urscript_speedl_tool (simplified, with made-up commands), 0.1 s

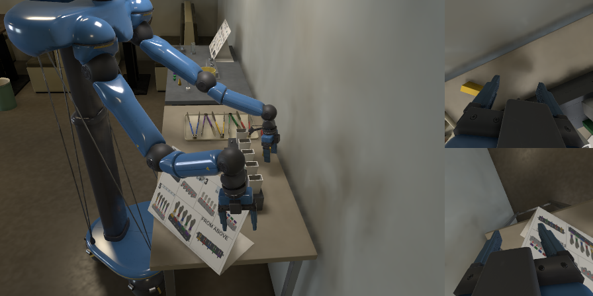R 81 735 631, 16 98 -14, -98 18 8, 79. L 270 904 1214, 15 98 -13, -48 -4 -88, 79. Base. Camera 992, 2 58 81, 100 -4 0

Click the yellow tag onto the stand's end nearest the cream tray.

right: speedl(in_tool([0.000, 0.000, 0.000, 0.00, 0.00, 0.00]), a=5)
right: rq_move(41)
left: speedl(in_tool([-0.004, -0.002, 0.002, 0.00, 0.00, 0.00]), a=5)
left: rq_move(40)
set_base([-0.004, 0.128, -0.15])
